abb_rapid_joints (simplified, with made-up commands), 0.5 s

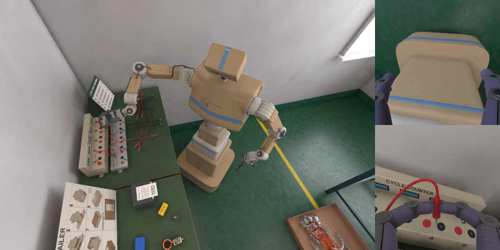R joints 108 56 -126 91 -38 -60 -135, 585 -570 984, 72 -62 -31, -57 -79 25, 4, tips 0 -11 129, 0 9 130. L joints -32 28 -7 85 -44 -37 -122, 26 314 502, -13 -23 -96, 99 7 -15, 126, tips 0 75 146, 0 -74 147. Torso joints 447. Base. Camera 838 290 1890, -51 -33 -80, -57 82 2
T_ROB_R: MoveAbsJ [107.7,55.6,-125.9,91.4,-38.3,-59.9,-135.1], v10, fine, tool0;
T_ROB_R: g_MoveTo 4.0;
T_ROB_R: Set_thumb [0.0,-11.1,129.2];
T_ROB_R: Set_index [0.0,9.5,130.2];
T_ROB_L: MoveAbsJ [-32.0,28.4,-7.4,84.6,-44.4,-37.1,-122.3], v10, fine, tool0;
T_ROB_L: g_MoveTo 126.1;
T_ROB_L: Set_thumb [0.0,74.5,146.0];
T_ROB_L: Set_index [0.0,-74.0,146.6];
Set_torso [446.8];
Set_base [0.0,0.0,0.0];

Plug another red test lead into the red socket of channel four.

T_ROB_R: MoveAbsJ [95.6,48.8,-141.0,78.6,5.4,-67.4,-138.8], v150, fine, tool0;
T_ROB_R: g_MoveTo 0.0;
T_ROB_R: Set_thumb [0.0,2.5,120.1];
T_ROB_R: Set_index [0.0,-12.8,113.8];
T_ROB_L: MoveAbsJ [-31.9,28.3,-7.4,84.3,-44.3,-37.0,-122.5], v10, fine, tool0;
